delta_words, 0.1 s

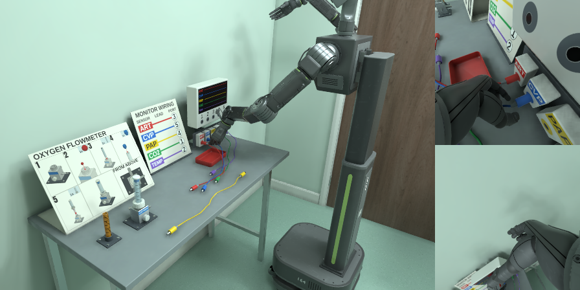R 328 25 1949, -78 34 -53, -40 40 83, 81, tips 13 -10 103, 18 89 104, 3 90 105, -11 90 102, -24 88 86. L -11 690 1633, -17 80 58, 55 -42 73, 17, tips 14 -19 104, 13 -59 105, 5 -37 61, -8 -33 55, -18 -33 50. Base. Camera 736, 1 40 92, 100 -1 0

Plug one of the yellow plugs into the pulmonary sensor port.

R left 1 L right 12 up 20 near 14 cw 6 tipleft 2 close 3t499498500i500500500m500501501r500500500l500500500 B500500500
